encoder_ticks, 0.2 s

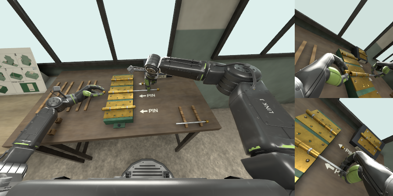R joints 90 17 -94 85 67 -75 67, 540 -6 876, -21 -1 -98, 97 7 -21, 4, tips 15 38 124, 24 56 125, 6 56 125, -10 43 56, -22 42 51. L joints 11 50 -9 87 122 -46 5, 514 279 876, 8 -96 -27, -100 -8 -1, 10, tips 16 -36 124, 23 -62 125, 6 -61 124, -10 -43 56, -22 -42 51. Torso joints 354. Base. Head 0 50. Camera 100 2 1318, 64 0 -77, 0 -100 0
3072,2237,979,3010,2815,1190,2814,4,15,38,124,24,56,125,6,56,125,-10,43,56,-22,42,51,2176,2621,1948,3037,3435,1523,2107,10,16,-36,124,23,-62,125,6,-61,124,-10,-43,56,-22,-42,51,354,0,0,2048,2047,2616

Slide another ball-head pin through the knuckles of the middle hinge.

3069,2206,982,2989,2812,1184,2823,0,16,48,120,23,51,124,6,52,123,-10,44,55,-22,42,51,2176,2621,1948,3036,3436,1522,2106,0,17,-42,121,24,-60,124,6,-58,123,-11,-43,56,-21,-41,51,354,0,0,2048,2047,2616
